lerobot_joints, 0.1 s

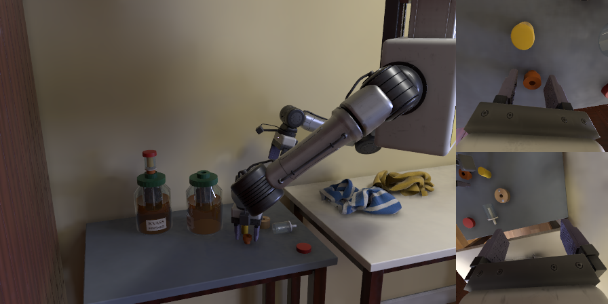R joints 35 23 -44 106 42 -96 4, 502 -94 207, 20 22 -96, 74 -68 0, 94. L joints 45 34 -81 89 53 -73 -11, 463 177 31, 0 0 -100, -93 -37 0, 50. Torso joints 446. Camera -227 1241 715, 56 -78 -30, -82 -58 -2
{"right_j1.pos": 34.8, "right_j2.pos": 23.1, "right_j3.pos": -44.1, "right_j4.pos": 106.1, "right_j5.pos": 41.9, "right_j6.pos": -95.8, "right_j7.pos": 4.1, "right_grip.pos": 100, "left_j1.pos": 45.3, "left_j2.pos": 34.4, "left_j3.pos": -81.0, "left_j4.pos": 88.6, "left_j5.pos": 53.2, "left_j6.pos": -72.7, "left_j7.pos": -11.3, "left_grip.pos": 53, "t1.pos": 446.2}

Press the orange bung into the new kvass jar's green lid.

{"right_j1.pos": 34.8, "right_j2.pos": 23.1, "right_j3.pos": -44.1, "right_j4.pos": 106.1, "right_j5.pos": 41.9, "right_j6.pos": -95.8, "right_j7.pos": 4.1, "right_grip.pos": 100, "left_j1.pos": 45.1, "left_j2.pos": 34.2, "left_j3.pos": -81.0, "left_j4.pos": 88.3, "left_j5.pos": 53.0, "left_j6.pos": -72.4, "left_j7.pos": -11.4, "left_grip.pos": 10, "t1.pos": 446.2}
